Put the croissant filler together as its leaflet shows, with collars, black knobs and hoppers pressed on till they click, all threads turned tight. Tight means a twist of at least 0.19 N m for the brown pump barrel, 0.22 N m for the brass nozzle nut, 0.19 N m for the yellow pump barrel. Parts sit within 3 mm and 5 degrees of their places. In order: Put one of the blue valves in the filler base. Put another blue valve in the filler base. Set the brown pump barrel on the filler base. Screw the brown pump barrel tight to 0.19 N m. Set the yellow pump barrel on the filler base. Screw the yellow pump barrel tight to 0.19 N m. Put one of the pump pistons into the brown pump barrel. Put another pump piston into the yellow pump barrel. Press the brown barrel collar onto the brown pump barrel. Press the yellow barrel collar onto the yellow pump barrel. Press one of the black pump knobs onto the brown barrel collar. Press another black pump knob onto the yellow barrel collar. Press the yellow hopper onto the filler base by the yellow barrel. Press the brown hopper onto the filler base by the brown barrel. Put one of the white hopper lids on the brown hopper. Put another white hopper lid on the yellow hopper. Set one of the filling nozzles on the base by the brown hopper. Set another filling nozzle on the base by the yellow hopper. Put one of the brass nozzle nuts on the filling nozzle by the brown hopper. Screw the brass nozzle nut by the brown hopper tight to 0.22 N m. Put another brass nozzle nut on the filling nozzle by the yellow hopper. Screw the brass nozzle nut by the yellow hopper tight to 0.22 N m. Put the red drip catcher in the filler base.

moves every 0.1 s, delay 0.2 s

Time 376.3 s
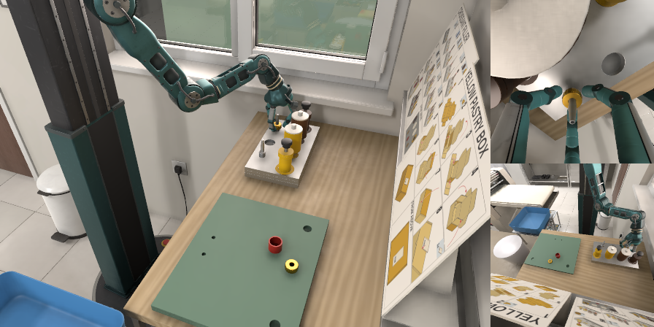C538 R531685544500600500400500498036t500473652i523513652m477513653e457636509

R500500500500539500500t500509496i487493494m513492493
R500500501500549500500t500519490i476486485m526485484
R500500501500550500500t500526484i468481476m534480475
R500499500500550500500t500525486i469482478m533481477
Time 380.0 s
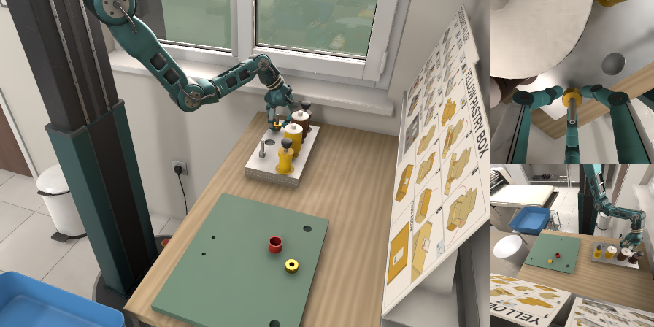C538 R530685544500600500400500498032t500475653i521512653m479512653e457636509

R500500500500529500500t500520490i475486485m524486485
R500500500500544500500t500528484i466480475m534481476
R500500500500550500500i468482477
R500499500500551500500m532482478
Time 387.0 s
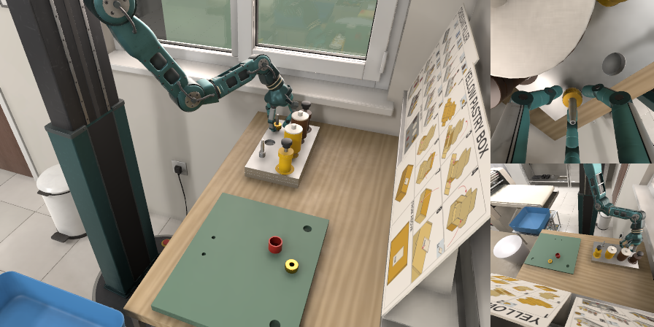C538 R531686544500600500400500497038t500473653i524514653m476514652e457636509

R500500500500502500500t500501500i495497500m504498500
R499500500500515500500t500507497i491495496m508495497
R499501500500534500500t500517491i478487487m521488488
R500500500500547500500t500527485i469482477m531482478
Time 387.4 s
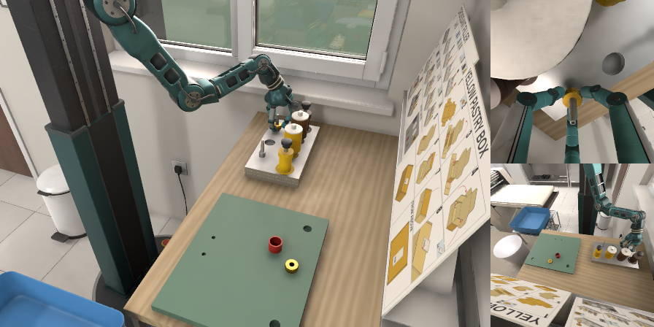C538 R531685544500600500400500501030t500477653i520512653m479512653e457636510

R500500500500550500500t500528484i468482477m532482477
R500499500500551500500t500527485
R500499501500551500500i469482478
R500499500500551500500m531482478
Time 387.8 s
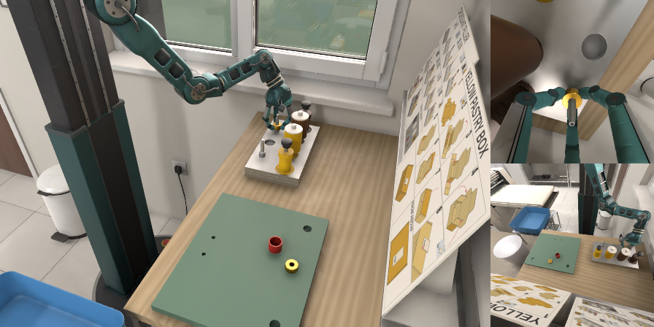C538 R530686544500600500421500562026t500479652i518510652m481511652e464630517

R500499500500550500500
R500499500500548500500
R500499500500545500500
R500499500500537500500
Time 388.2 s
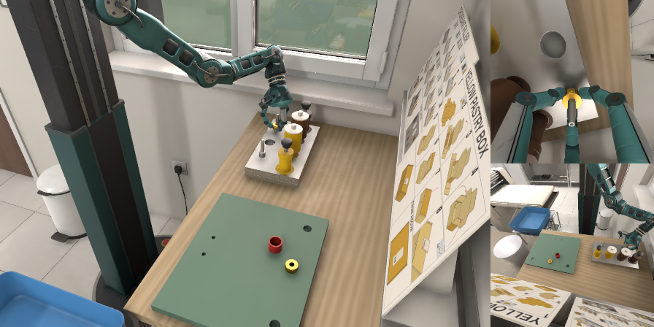C538 R530686544500600500482500598026t500479652i518510652m481511652e475617524

R500499500500520500500
hold
hold
R500499500500500500500
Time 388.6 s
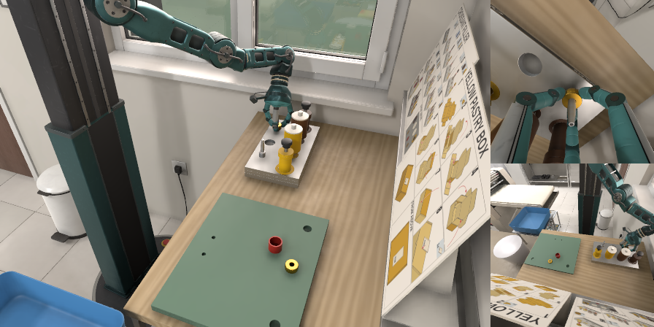C538 R530686544500600500524500597026t500479652i518510652m481511652e482608527

hold
Rt500517493i480488489m520488489
Rt500503499i496498499m504498499
R500499500500493500500t500499500i501500500m499500500
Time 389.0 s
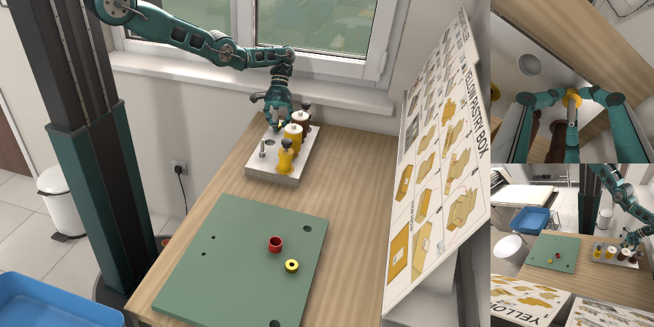C538 R530686544500600500524500597026t500479652i518510652m481511652e482608527

R500499500500476500500t500499500i501501500m499501500
R500500500500460500500t500499499i501501499m499501499
R500500499500452500500t500499499i501501499m498501499
R499500499500450500500t500498499i502501499m498501500
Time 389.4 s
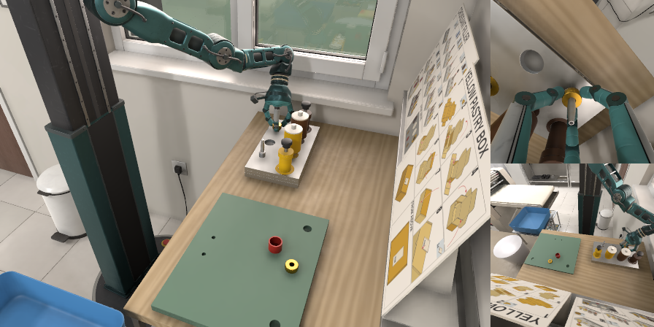C538 R530686544500600500502500600032t500476653i520512653m479512652e476616525

R499500500500450500500
R500501500500450500500t500499500i502501500
R500501499500449500500t500499500
R499500499500449499500t500499501m499501501
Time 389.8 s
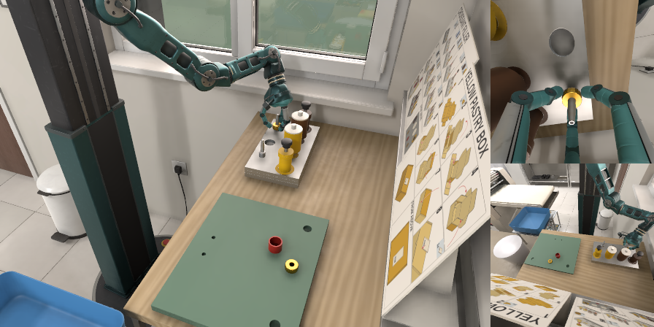C538 R530686544499600500436499577036t500473652i522513652m477513652e465629518

R499500499500449499500i501501501
R500500499500454500500m499501500
R501500499500472500500
hold
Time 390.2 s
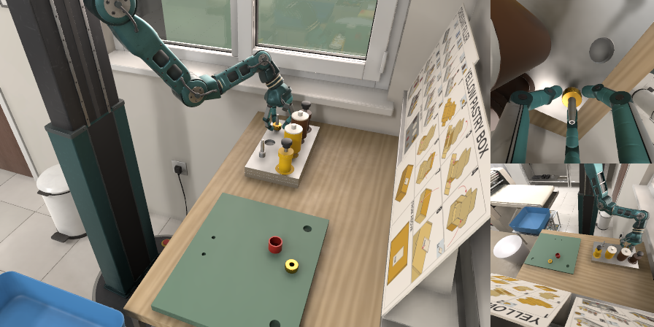C538 R530686544500600500403500523038t500473652i523513652m477514653e458635512

R500500500500498500500
hold
hold
R499500499500501500500t500504500i497498500m502499500
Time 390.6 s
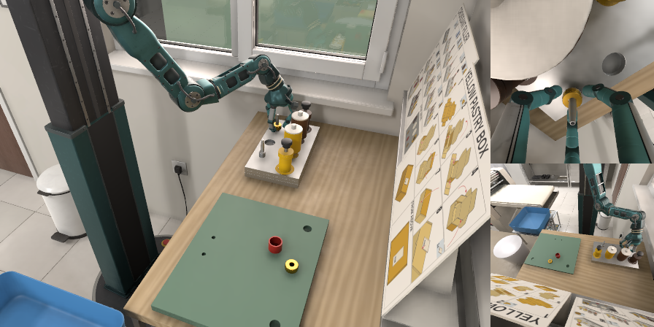C538 R531686544500600500400500498039t500472653i524514653m476514652e457636509

Rt500506500i495497500m504498500
R500500500500501500500
R500500500500504500500t500501500i495497500m504498501
R500501500500521500500t500502499i499499499m501500500
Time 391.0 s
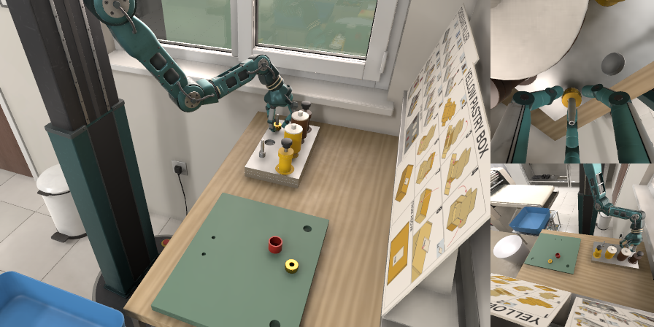C538 R530686544500600500400500498034t500475653i522513653m477513652e457636509

R499501500500539500500t500512495i486492493m513493494
R500500501500548500500t500523489i475486484m525485484
R500500501500550500500t500529484i468482477m533481476
R500499501500551500500i469482478m532482477
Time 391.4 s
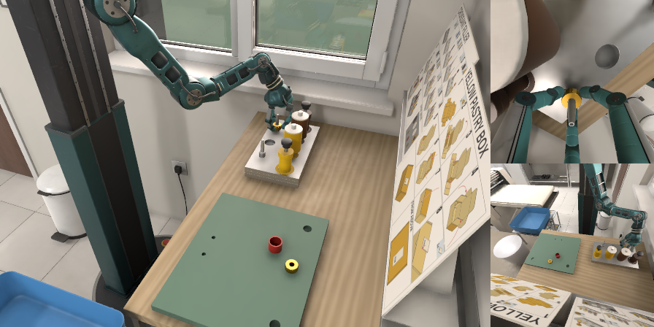C538 R530686544500600500406500535028t500477653i518510652m480512652e460633514

R500499501500551500500m531482478
R501498500500551500500
R501498500500550500500
R501498500500547500500
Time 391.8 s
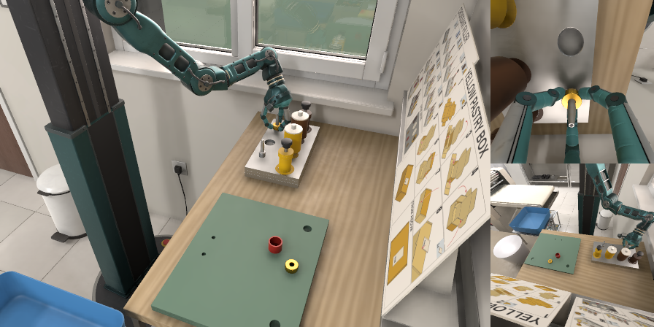C538 R530686544500600500453500588026t500478652i518510651m481511651e470623522

R501498500500544500500
R501498500500532500500
R501498499500516500500
hold
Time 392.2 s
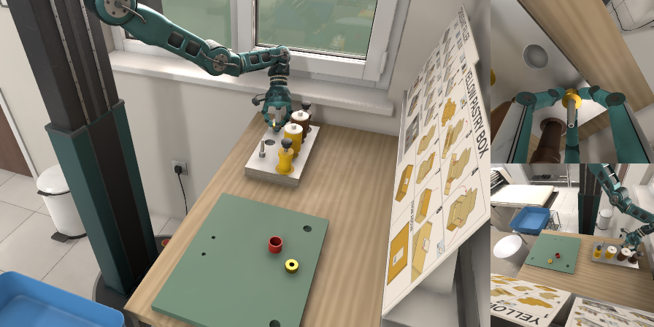C538 R530686544500600500510500599026t500478652i518510651m481511651e479612526

hold
Rt500526486i471483480m530482479
Rt500513494i485491492m515491492
R501498500500496500500t500499500i499500500m500500501
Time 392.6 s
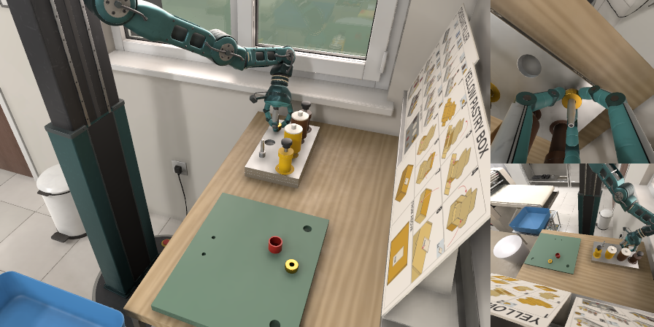C538 R530686544500600500524500597026t500479652i518510651m481511651e482607527

R501498500500481500500i501500500m499500500
R500499500501466500500t500499500i501501500m499501500
R499500499501456500500t500499499i500500499m498501499
R499501499500451499500t500498499i501501499m497502499
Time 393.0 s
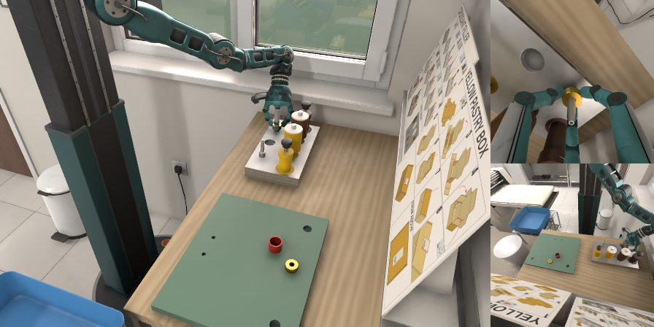C538 R531686544499600500500500600031t500476653i520512652m479512652e477614525

R499501500500449499500
R500501500500449500500m499501500
R500500499500449500500i502501500
R500500499500450499500
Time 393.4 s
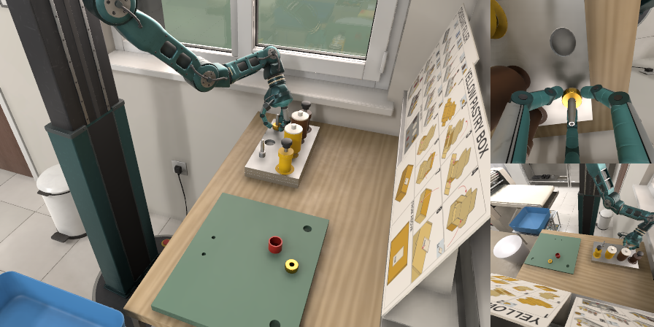C538 R531686544499600500434499575035t500474652i522512652m477513651e465628519

R499500499500450499500t500499501
R499500500500450500500i501501501m500500501
R500500499500463500500m499500501
R501500499500483499500
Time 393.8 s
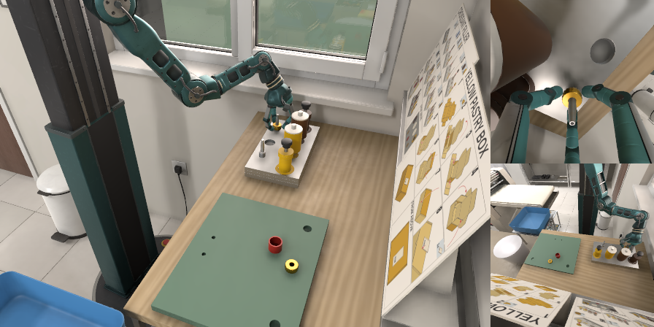C538 R530686544500600500401500513037t500473652i523513652m477513652e458635511

hold
Rt500499500
Rt500501500i499499500m501500500
R499500500t500505500i496497500m504498500
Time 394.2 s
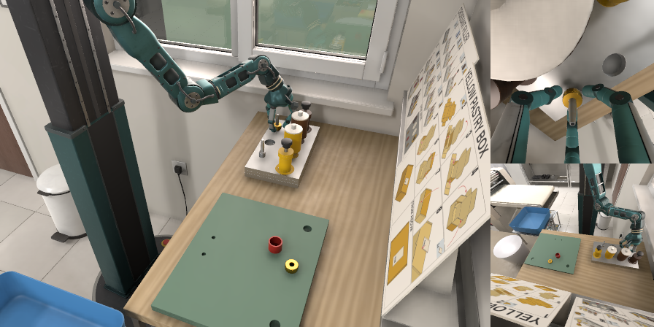C538 R531686544501600500400501498038t500472653i524514653m476514652e457636509

R499500500500501501500
Rt500505500i496497500m504498500
R500500500500502500500t500500499i495497500m504498500
R500500500500515500500t500507497i491495496m508495496
R499500500500534500500t500518492i479488488m521488488
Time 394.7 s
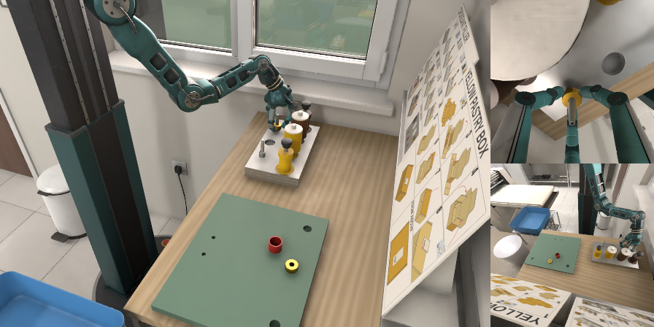C538 R530686544500600500400500499031t500476653i520512653m479512653e457636509

R500500500500547500500t500527486i469482478m531482478
R501500501500550500500t500528485i469482477m532481477
R500499500500551500500m531482478
R500499500500551500500
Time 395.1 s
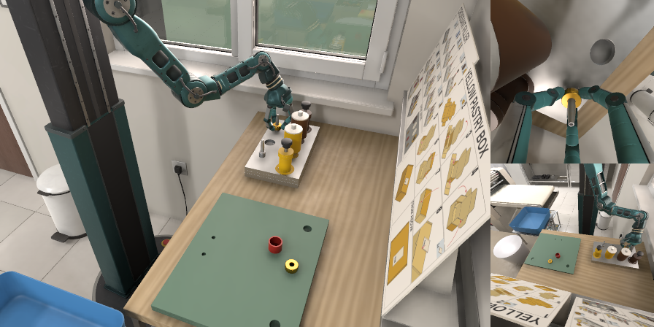C538 R530686544500600500412500547026t500478652i518510652m481511652e462632515

R501499500500550500500
R501499500500550501500
R501499500500548501500
R500499500500543500500
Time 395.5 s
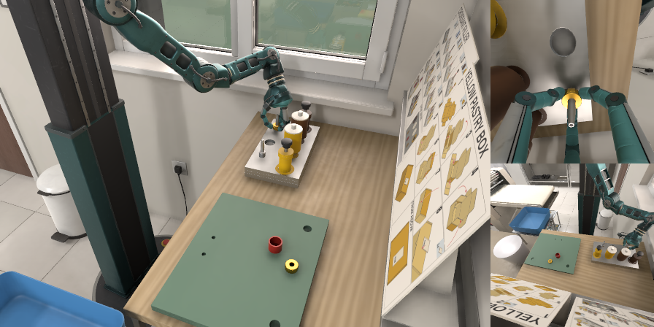C538 R530686544500600500464500593026t500478652i518510652m481511651e472621523

R500499500500536500500
R500499499500522500500
hold
R500499499500501500500
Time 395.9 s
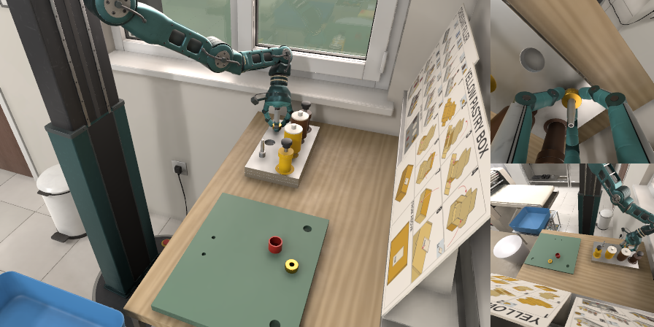C538 R530686544500600500521500598026t500478652i518510652m481511651e482608527

hold
hold
Rt500519491i477487486m523486486
R500499499500497500500t500506498i493496497m507496497
